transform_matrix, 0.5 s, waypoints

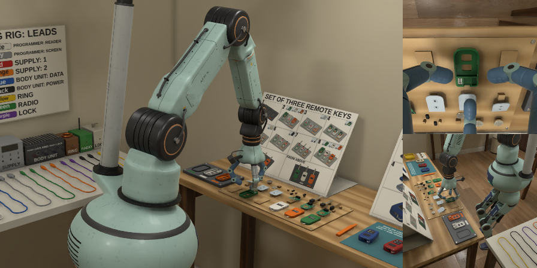R 389 232 32, 0 1 -100, 21 98 1, 48, tips 0 -32 132, 28 16 133, -28 16 132. Base. Camera -509 -1327 770, 40 87 -30, 91 -41 2
matrix: -0.978 0.210 0.003 0.389 0.210 0.978 0.008 0.232 -0.001 0.009 -1.000 0.032; gripper: 0.048; thumb: 0.000 -0.032 0.132; index: 0.028 0.016 0.133; middle: -0.028 0.016 0.132
base: 0.000 0.000 0.000

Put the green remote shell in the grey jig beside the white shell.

matrix: -0.974 0.226 0.002 0.391 0.226 0.974 -0.001 0.227 -0.002 0.000 -1.000 0.022; gripper: 0.047; thumb: 0.000 -0.032 0.133; index: 0.027 0.016 0.133; middle: -0.027 0.016 0.132
